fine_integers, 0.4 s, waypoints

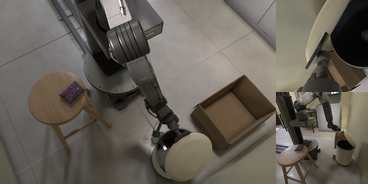R 617 -1 527, 80 18 -57, -37 -61 -70, 40. Camera 680 -253 1472, -33 20 -92, 52 86 0
61715,-101,52732,-21984,9386,-10098,4000

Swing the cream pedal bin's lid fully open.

70330,-48,57809,-21952,9371,-10128,4000
